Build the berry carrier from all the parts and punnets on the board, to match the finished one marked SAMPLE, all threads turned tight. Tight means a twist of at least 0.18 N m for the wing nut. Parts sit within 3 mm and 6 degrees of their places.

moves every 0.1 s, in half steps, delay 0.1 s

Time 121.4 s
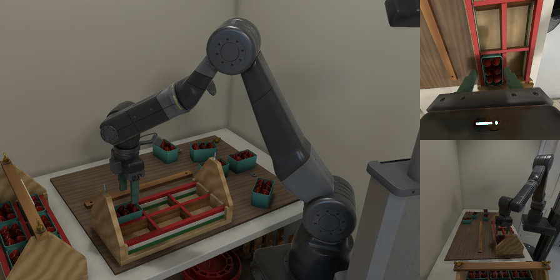C527 R456681517501600499556499417063e518564483

R567472577
R568480578
R568488578
R571492579501500501500
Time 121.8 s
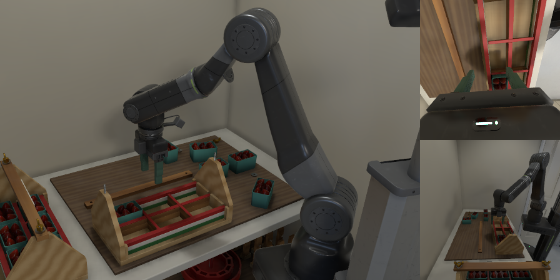C527 R470676534501600499556499417072e527560489

R571494579
R571498579
R570504580
R570506580
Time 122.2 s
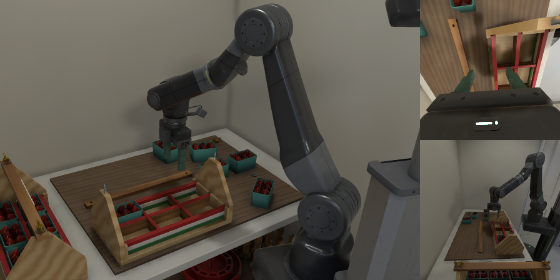C527 R486675552500600499556500417072e534559497

R571508579
R570512577
R568516578
R568520578
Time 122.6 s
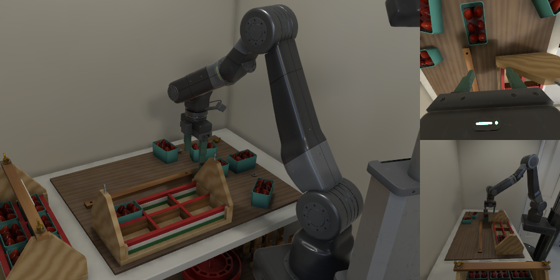C527 R501678569500600499556500417072e538560507

R566528573
R560534567
R544538546
R526534525
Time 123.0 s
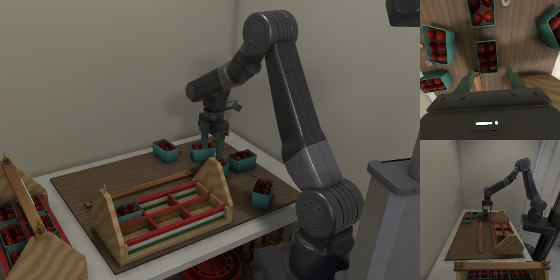C527 R514685585500600499556499417072e541565519

R511520509
hold
hold
hold
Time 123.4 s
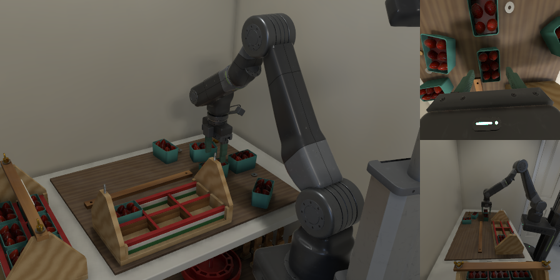C527 R516689588500600500556500417072e541568523

hold
hold
R500498497
hold
R500498497
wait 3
R501516499501498501500
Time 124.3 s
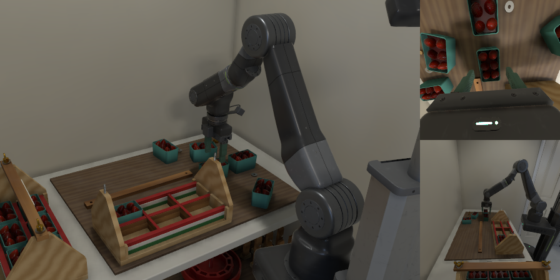C527 R516689587500600500556500417072e541568523

R501532499
R501534501
R500528500
R501522499
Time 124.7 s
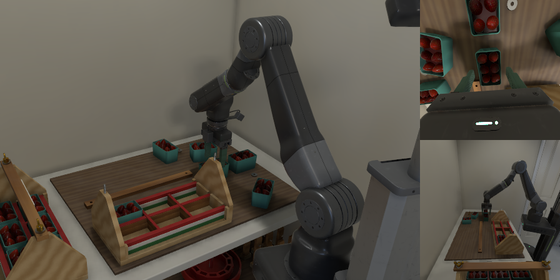C527 R516694587500600500556500417072e539570525

R501520499
R501512499
hold
hold
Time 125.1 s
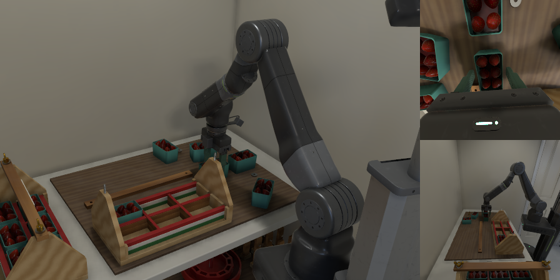C527 R516699588500600500556500417072e538572527

R501498499500500500479
hold
hold
hold
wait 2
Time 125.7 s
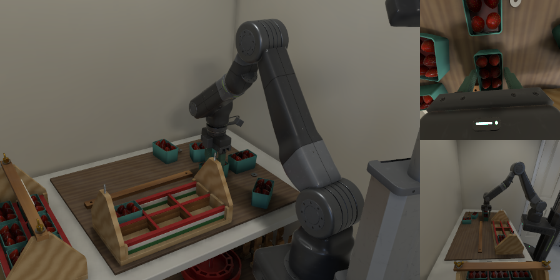C527 R516699587500600500556500417055e538572527

hold
R501498499500500500495
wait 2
R501474499
R499446496
R490424482
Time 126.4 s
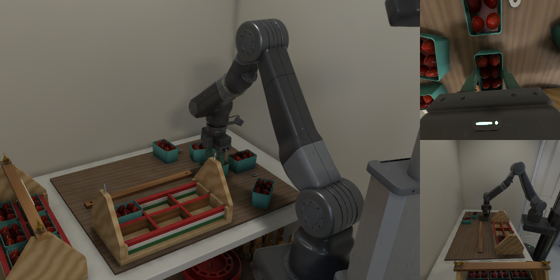C527 R516697587500600500556500417054e538572526

R479416465
R467418449
R459424437
R455434430
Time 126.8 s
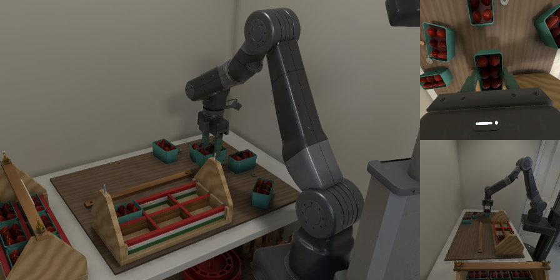C527 R511680581500600500556501417054e542563515

R451442425
R447448421
R445454418
R443462416
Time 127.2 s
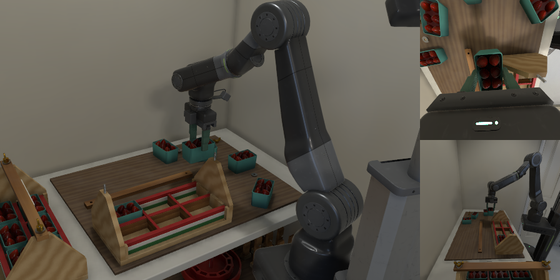C527 R500667564500600500556500417054e544556501

R443470416
R443482414
R442492412
R443512414
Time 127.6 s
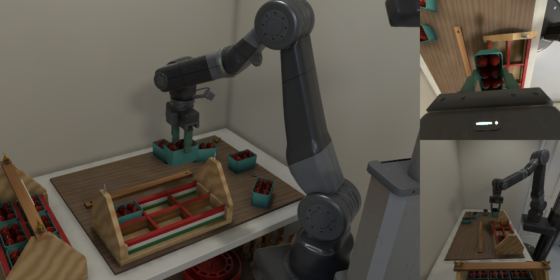C527 R487660546500600500556500417054e543553490

R447534421
R458560438
R471576456
R486570475
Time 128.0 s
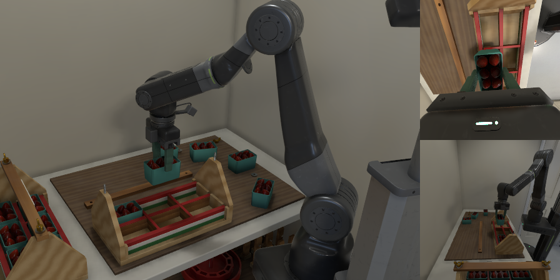C527 R475668529500600500556500417054e537554485

R496552490
R501526499
hold
R503498500
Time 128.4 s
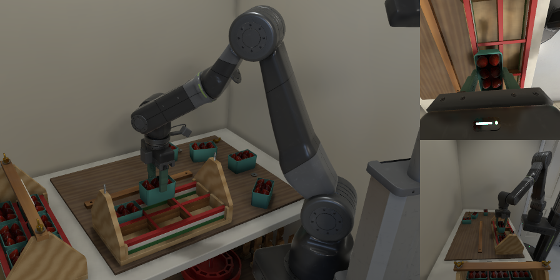C527 R473680525500600500556500417054e529558486

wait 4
R503498500
hold
hold
hold
R501518501
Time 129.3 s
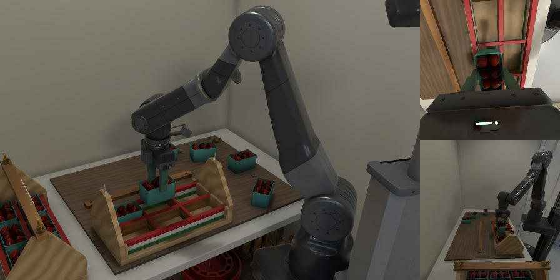C527 R473680526500600500556500417054e529558486

R501540501
R501550501499502499500
R503548500
R503540500
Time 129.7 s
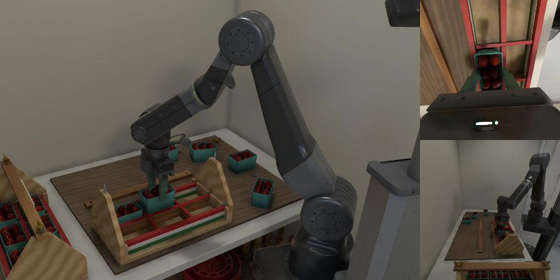C527 R473689526500600499556499417054e525561489

R501528499500498503510
R501512499499498501509
R501500499500500500500
R503500500
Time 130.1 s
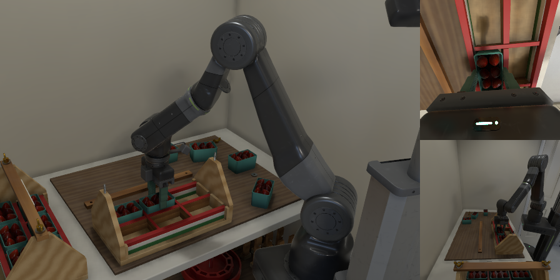C527 R473694526500600499556499417058e521564490

hold
hold
R501498499
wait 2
R503474500
R504446502
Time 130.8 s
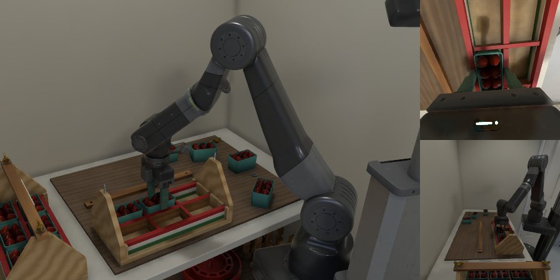C527 R473694526500600499556499417063e520564490

R514424512
R523416525500500500509
R539420543
R552434558
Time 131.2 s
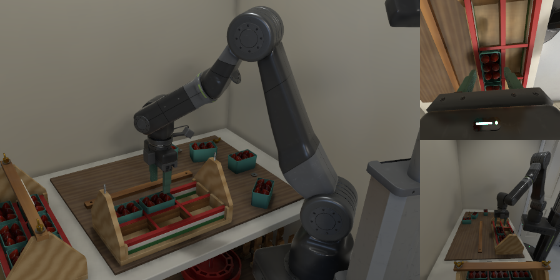C527 R476679529500600499556500417063e530558488

R562450568
R567464574
R570474577
R573482577
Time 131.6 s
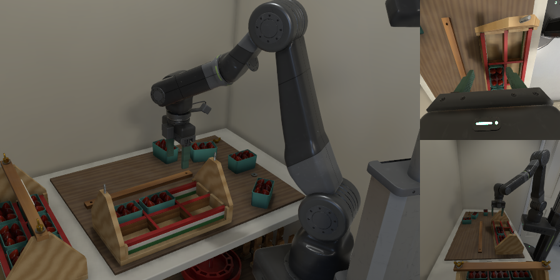C527 R488668543499600499556499417072e541554491

R571490579
R571498579
R571504579
R571508579503500500500
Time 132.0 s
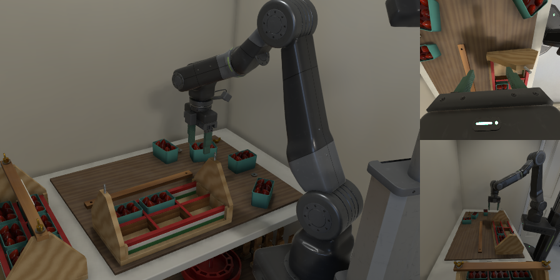C527 R504665561500600499556499417072e546554498

R571512579
R571516576
R568522576
R568528576
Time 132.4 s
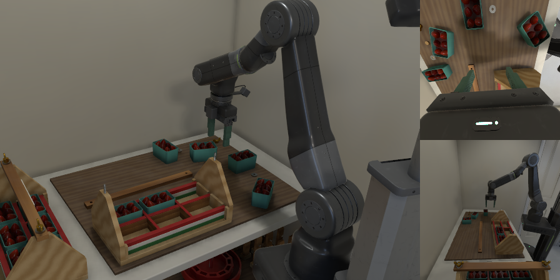C527 R519668579499600499556500417072e550557509

R569534573
R566540570
R559550565
R551556556
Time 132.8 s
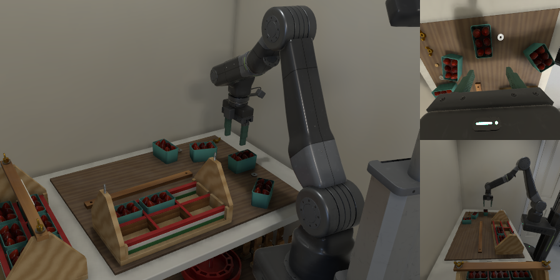C527 R534676596499600499556500417072e552563522

R536554537
R519544518
R507524505
R501506499
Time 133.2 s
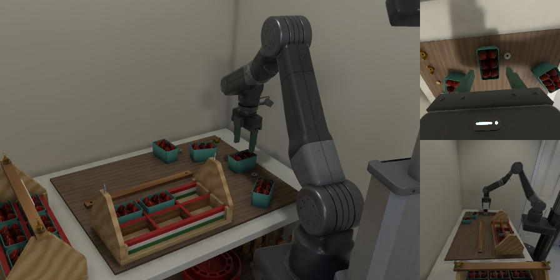C527 R542688605499600499556500417072e553571533

hold
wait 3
R499498499
R497498497
hold
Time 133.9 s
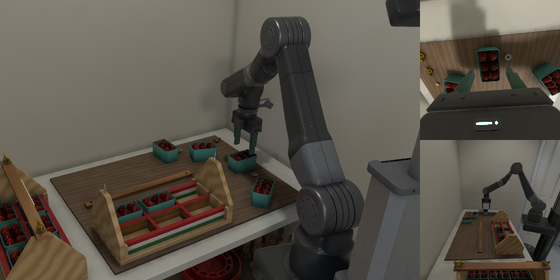C527 R542689605500600500556500417072e553571534

hold
hold
R500516500
R500532500
R500534500
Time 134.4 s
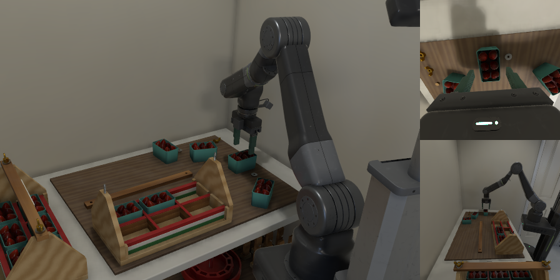C527 R542690605500600500556500417072e552572534

R501528499
R501524499
R500520500
hold
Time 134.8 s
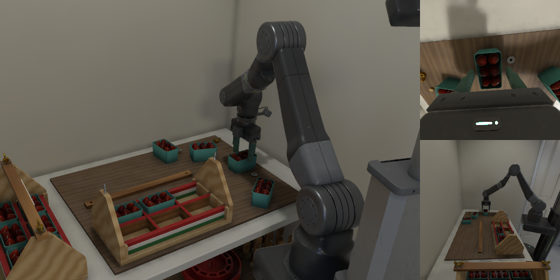C527 R542697605500600500556500417072e551575538

R500502497
R500498497501500499479
hold
R501498499500500500500
